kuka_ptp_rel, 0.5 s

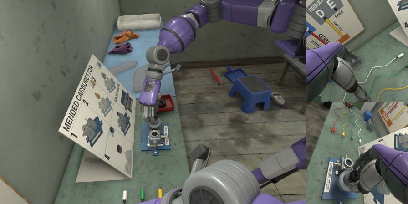R joints 115 55 -113 94 115 -36 -44, 516 -185 102, 0 -1 -100, 40 92 -1, 35, tips 15 22 124, 24 72 126, 6 72 126, -10 40 66. L joints 107 63 -86 114 55 -67 58, 537 237 200, 0 0 -100, -100 0 0, 96, tips 15 12 123, 21 -106 124, 4 -106 125, -13 -107 122. Torso joints 439. Camera 500 348 623, 2 -76 -65, -100 2 -6

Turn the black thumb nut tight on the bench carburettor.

R: PTP_REL {A1 -6.22, A2 -17.85, A3 9.43, A4 -30.61, A5 12.34, A6 -43.41, A7 -59.33}
L: PTP_REL {A1 0.07, A2 0.03, A3 0.04, A4 0.09, A5 0.03, A6 -0.08, A7 0.02}
